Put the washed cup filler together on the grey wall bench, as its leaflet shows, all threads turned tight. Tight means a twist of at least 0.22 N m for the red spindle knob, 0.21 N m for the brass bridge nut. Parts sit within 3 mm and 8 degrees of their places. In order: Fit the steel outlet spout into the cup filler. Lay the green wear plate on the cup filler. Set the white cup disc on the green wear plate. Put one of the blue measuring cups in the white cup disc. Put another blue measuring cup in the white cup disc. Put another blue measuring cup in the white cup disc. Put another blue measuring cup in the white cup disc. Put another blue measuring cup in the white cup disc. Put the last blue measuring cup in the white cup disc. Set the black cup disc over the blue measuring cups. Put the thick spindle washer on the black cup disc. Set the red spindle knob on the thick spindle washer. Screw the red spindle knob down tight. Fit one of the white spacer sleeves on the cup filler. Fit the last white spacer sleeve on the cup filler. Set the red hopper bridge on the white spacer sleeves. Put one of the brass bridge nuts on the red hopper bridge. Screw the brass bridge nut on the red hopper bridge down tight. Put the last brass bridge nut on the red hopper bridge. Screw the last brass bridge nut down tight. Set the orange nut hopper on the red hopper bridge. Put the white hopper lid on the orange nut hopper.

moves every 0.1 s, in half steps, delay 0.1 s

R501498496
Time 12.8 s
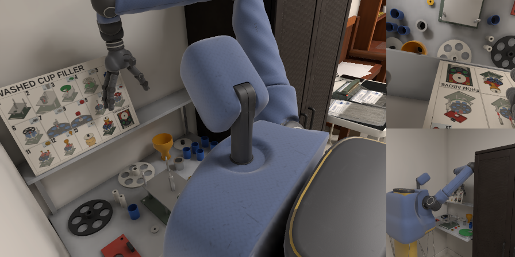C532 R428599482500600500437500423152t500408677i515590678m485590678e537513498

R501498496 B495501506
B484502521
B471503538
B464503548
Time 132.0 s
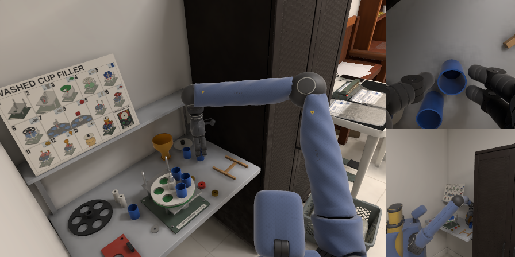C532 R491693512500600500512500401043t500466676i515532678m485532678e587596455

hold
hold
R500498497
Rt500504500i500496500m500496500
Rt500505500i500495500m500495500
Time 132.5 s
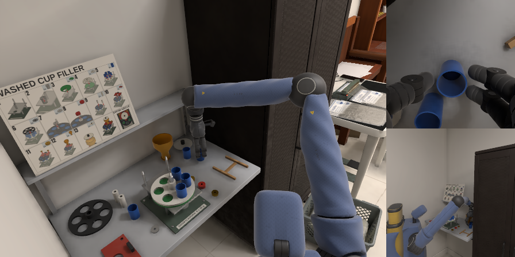C532 R491694512500600500512500401042t500467676i515532678m485532678e587597455

Ri500495500
Rt500505500i500495500m500495500
Rt500505500i500495500m500495500
Rt500499500i500495500m500501500
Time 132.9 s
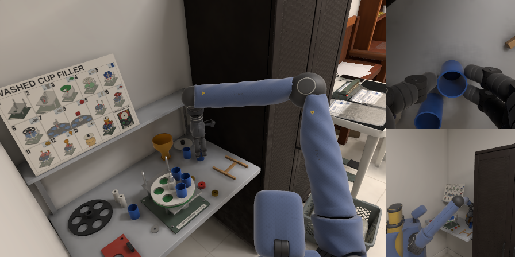C532 R491694512500600500512500401033t500472677i515526678m485527678e587597455

Rt500503499i500498499m500498499
Rt500508497i500495498m500494498
Rt500514496i500493497m500490497
Rt500510497i500494498m500492498
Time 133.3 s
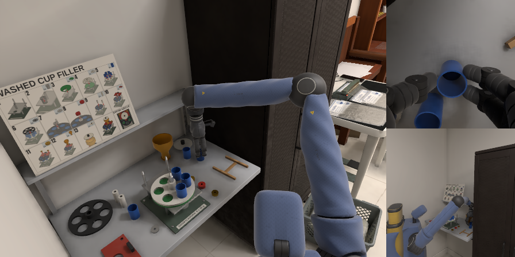C532 R491694512500600500512500401031t500473676i515525678m485527678e587597455

R500494497
R498478496500502500500
R496460492500504500500t500509497i500493498m500491498e485482479
R488448476500506500500e476462455
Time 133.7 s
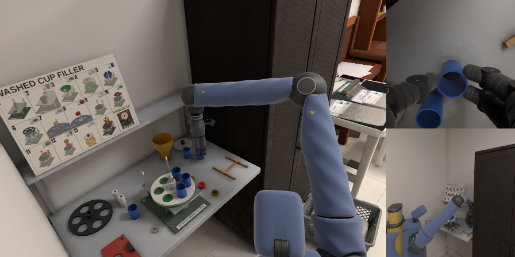C532 R491689511500600500510500401031t500473676i515525678m485527678e586594453

R480440460500508497500t500510497e474458448
R473434443500508497500e475466454
R465434429498508499500e478470459
R461432421498508499500t500511496i500492497m500490497e472460440
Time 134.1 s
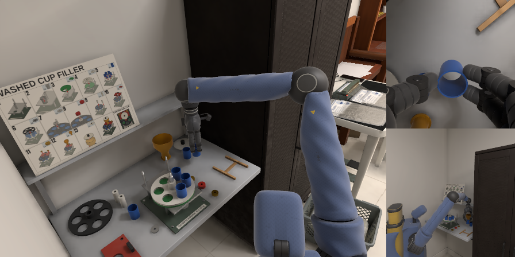C532 R485676499501600499504499400030t500473676i515525678m485527678e582586442

R458430416500508500500t500513496i500491497m500489497e468456429
R453434413500508500500e468468439
R452440414498508499500e467478453
R447446411497510500500e464476451
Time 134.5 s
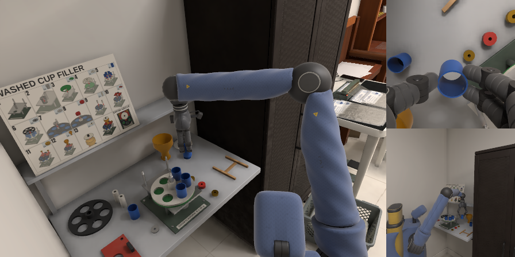C532 R475662481501600499498499400030t500473676i515525677m485527678e575577427

R441454409497510500500e464476441
R438470409500510500500e465486457
R437488414500512500500e469498485
R445510427499510502500
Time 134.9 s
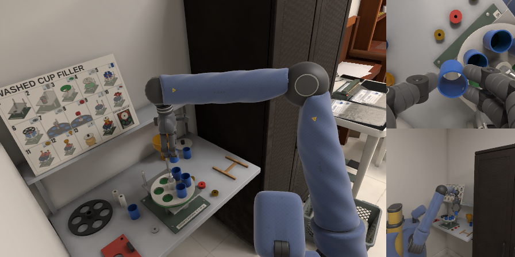C532 R462655461501600499490499401030t500473676i515525677m485527678e567573417

R454526441500510503500
R468536456500510503500
R481540469500510500500
R490536483
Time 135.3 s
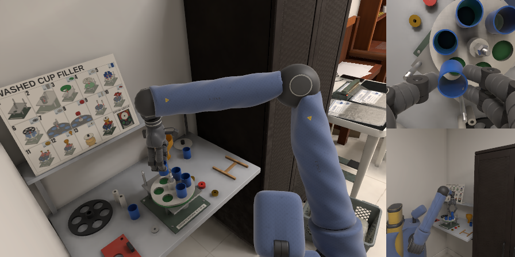C532 R455663452500600500482500402030t500473676i515525677m485527678e565577423

R495528494500504500500
R498514496
R500502497
hold
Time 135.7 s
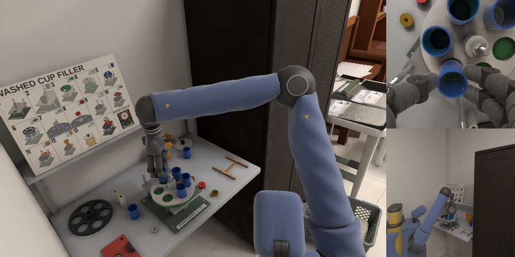C532 R454667451500600500480500402030t500473676i515525677m485527678e565579427

hold
R498500499
R498504499500500503500
R500508497499500504500
R501508498499500504500
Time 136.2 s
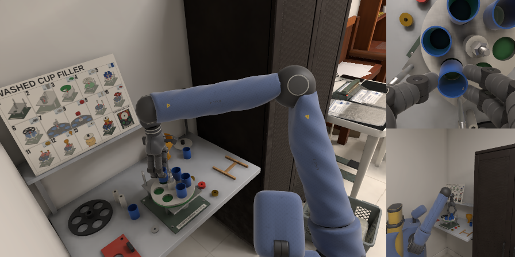C532 R454667451499600500480500402030t500473676i515525677m485527678e567580429

R500508497
R500508497
R500510497
R500510497
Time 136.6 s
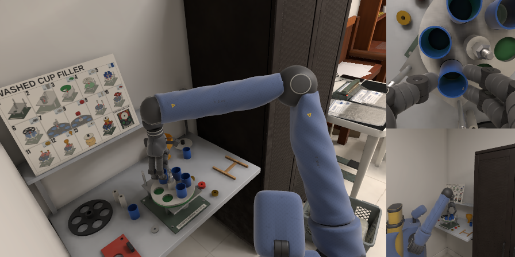C532 R454670451497600500480499402030t500473676i515525677m485527678e568581432

R498510499
R498510499
hold
R498498499
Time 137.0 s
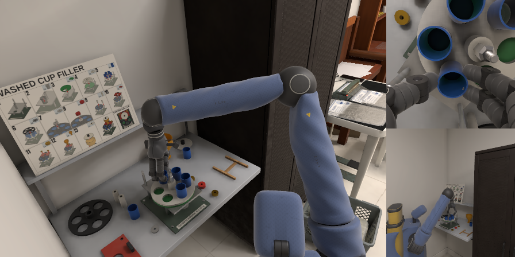C532 R454671451497600500480499402030t500473676i515525677m485527678e569582433

hold
hold
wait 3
R498500496500498500500t500508498i500494499m500492498
Rt500502500i500499500m500498500
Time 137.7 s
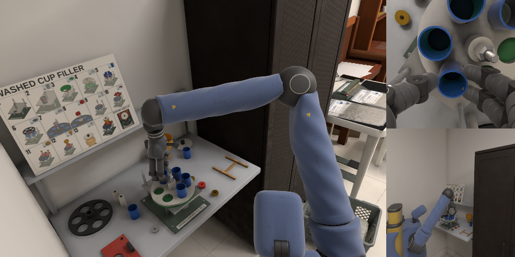C532 R454671451497600500480499402030t500473676i515525677m485527678e569582433

R500498497t500499500i500501500m500501500
R500494497500502500500t500498500i500502500m500503500
R498478499500504500500t500497500i500503500m500504500
R502460504500506500500t500496500i500504500m500504500
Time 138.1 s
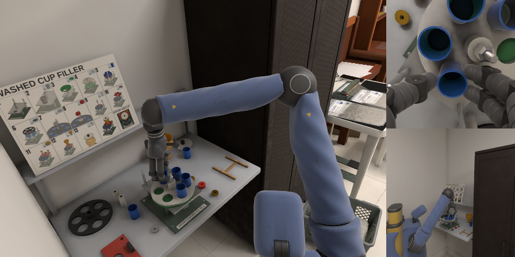C532 R454670451497600499480499402035t500471677i515527678m485529678e569581432

R511450523500510503500i500504500
R520446547499514504500t500497500i500503500
R531456575499516504500i500502500e522488487
R537470595500514503500i500502500e521486481
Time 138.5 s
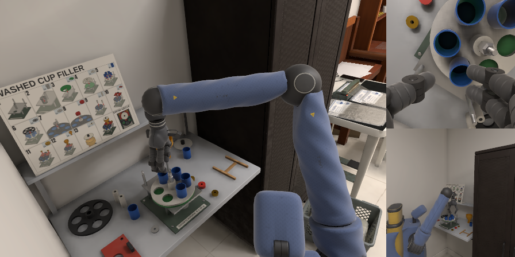C532 R458660459495600499472498404042t500467677i515531678m485532678e573578429

R540486604502512504500e518496499
R539504609503512502500
R535524613503510502500
R530538607503508502500
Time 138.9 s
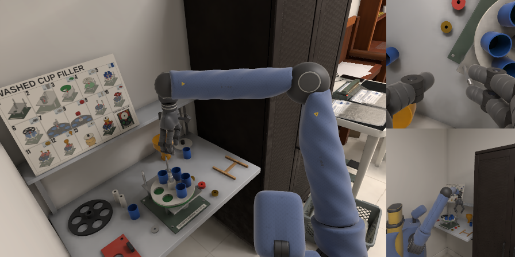C532 R467659483492600500463497407044t500466677i515532678m485532678e576580432

R528550600504508501500
R526556596504506501500
R520558584504504501500
R515556571504504498500
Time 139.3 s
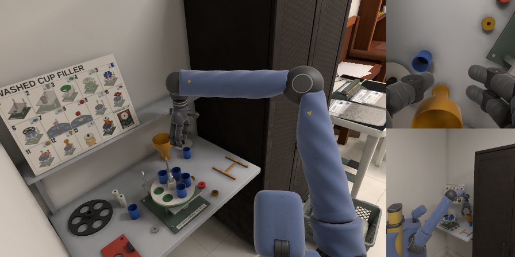C532 R473670506491600501458497409044t500466677i515532678m485532678e577588444

R507554550504504498500
R502552531
R501542516
R499532504503500500500
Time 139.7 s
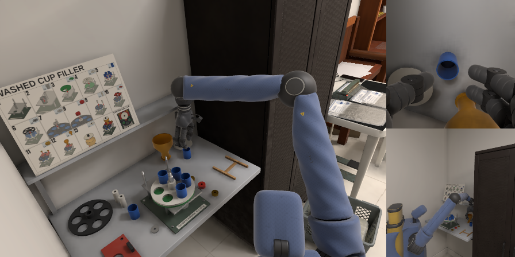C532 R475683516492600503456499410044t500466677i515532678m485532678e577593451

R498516499
R497504498
hold
hold
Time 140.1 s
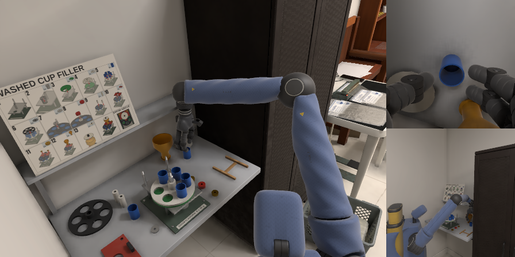C532 R475686517492600504456500410044t500466677i515532678m485532678e577594452

R500508497
R498518499
R497524500
R496524499
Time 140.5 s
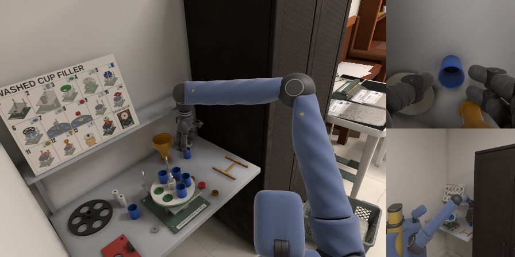C532 R475689517492600504456500410044t500466677i515532678m485532678e578596454

R497520498
R500516497
hold
R498500499
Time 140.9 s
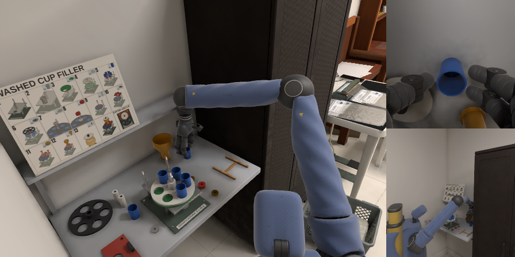C532 R475694517492600504456500410044t500466677i515532678m485532678e578598456

hold
hold
Rt500504500i500496500m500495500
Rt500505500i500495500m500494500
Rt500505500
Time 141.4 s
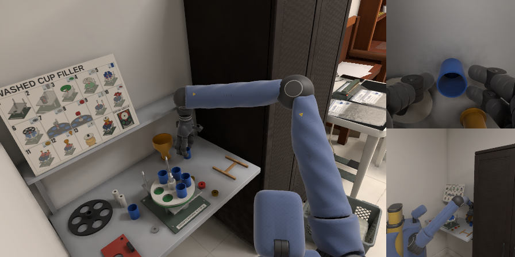C532 R474694517492600504456500410040t500468677i515531678m485530678e578598456

Rt500505500i500495500m500494500
Rt500505500i500495500m500494500
Rt500500499m500499500
Rt500503499i500499500m500497499
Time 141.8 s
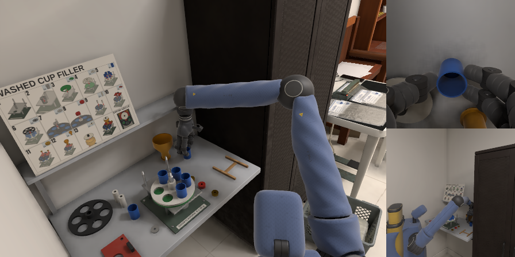C532 R474694517492600504456500410032t500472677i515526678m485526679e578598456

Rt500509497i500496498m500493497
Rt500515496i500492498m500489497
Rt500515495i500491497m500488496
R500494497i500491497
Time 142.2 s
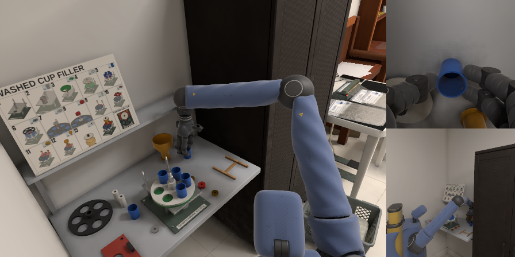C532 R474694517492600504456500410030t500473676i515525678m485526678e578598456

R500478493500496500500i500490497
R502458487500490500500
R502444467498484499500
R498438446498482499500t500511497i500492498m500489497
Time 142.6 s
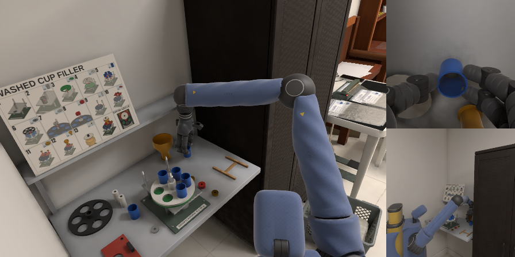C532 R475688515492600503461500408029t500474676i515525678m485526678e579594452

R493432425498480499500t500509497i500494498m500491497
R492428410497480500500e513458450
R488428402497482500500t500510497i500493498e513458445
R483430398499482502500t500512496i500492498m500490497
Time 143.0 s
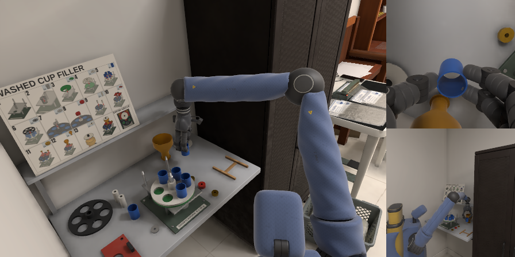C532 R474673498491600501475499403030t500473676i515525678m485526678e582584440

R476434395499482502500t500513496i500491498m500489497
R471438394497484500500t500514495i500490497m500488496
R464444391497484500500
R457452391499484502500m500488497
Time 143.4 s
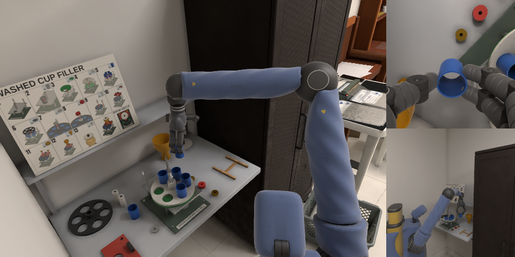C532 R469659475490600500488498401029t500473676i515525678m485526678e582578430

R451462389498482503500e487484468
R451474389498482503500
R457492386499482502500
R469508387499480502500
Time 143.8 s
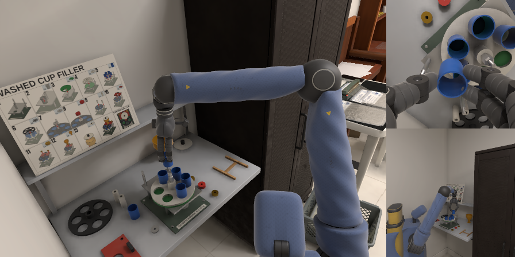C532 R459652451489599498501498400029t500474676i515525678m485526678e579574423

R490524403500478500500
R510538420500478500500
R517544440501478498500e521508518
R518544459500478497500e513504512
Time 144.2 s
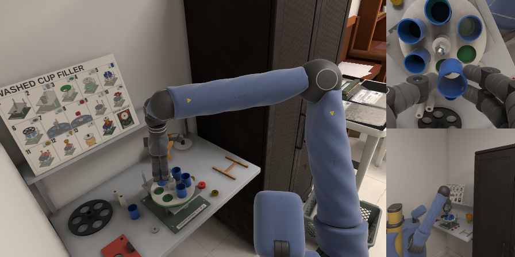C532 R458659431489599498517500402029t500474676i515525678m485526678e582575425

R509538477500484497500e504506515
R503530492500492497500
R500516497498496499500t500511497i500492498m500490497
R500504497t500509497i500494498m500491497
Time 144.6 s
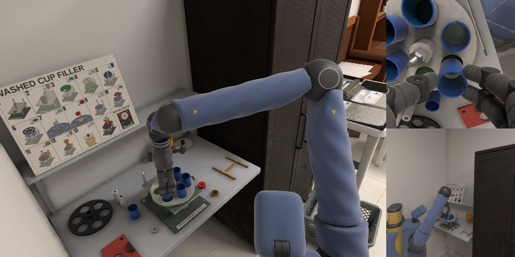C532 R460667428492600498527500404029t500474676i515525678m485526678e582576427

hold
hold
hold
R498504499
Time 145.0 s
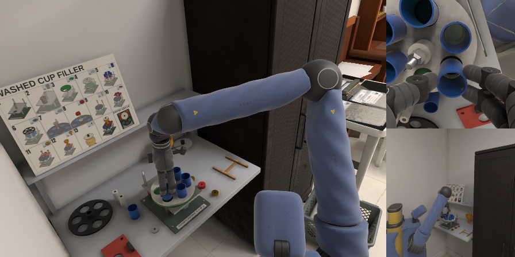C532 R460667427491600497528499404030t500473676i515525678m485525678e582576427

R498508499501500498500
R500510497
R498510496
R498510499
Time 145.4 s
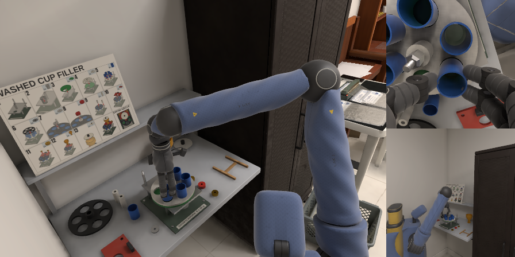C532 R460669427492600497528500404030t500473676i515525678m485525678e582577428

R498508499498500499500
R498508496
R498510496
R500510497
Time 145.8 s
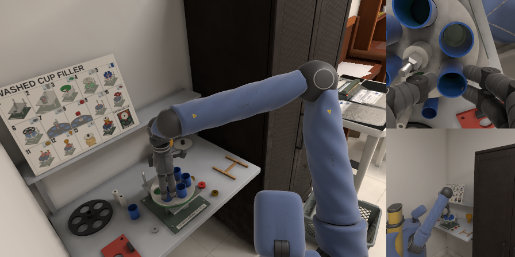C532 R460672427493600497528499404030t500473676i515525678m485525678e581578430

hold
R498498499t500512497i500492498m500490498
hold
hold
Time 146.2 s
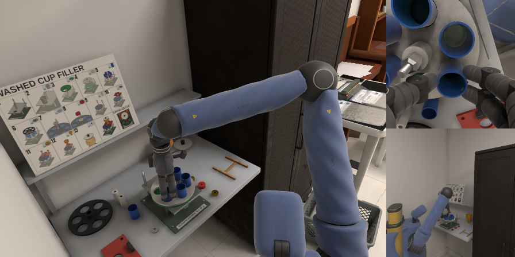C532 R460672428493600497528499404030t500473676i515525678m485526678e581578430

Rm500490497
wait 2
Rt500507498i500495498m500494498
R500500497501498498500t500501500i500499500m500499500
R500498497t500499500i500501500m500501500
R498494496500502500500t500497500i500502500m500502500
R498482499t500497500i500504500m500504500
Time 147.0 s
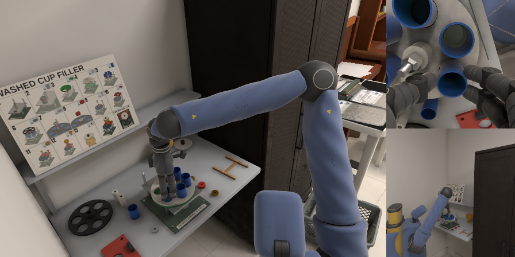C532 R460671427493600497528499404033t500471677i515527678m485527679e581578429

R500468497t500495500i500506500m500506500
R506454489i500504500
R514448481i500503500m500503500
R524458471
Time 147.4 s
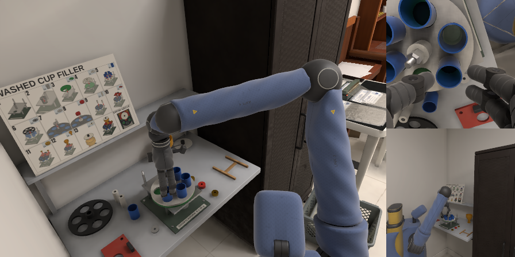C532 R462662426493600497528499404043t500467677i515532678m485533679e583575425

R532472464m500500499
R529480467
R522480474
R510486483
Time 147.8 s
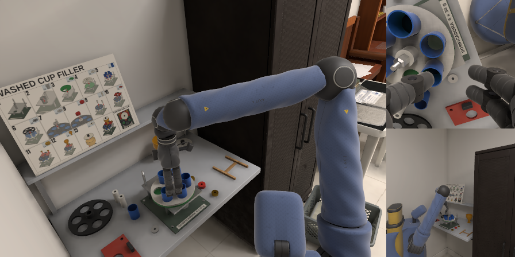C532 R468657419492600497528499404044t500466677i515532678m485533678e590573422

hold
hold
hold
R500498497
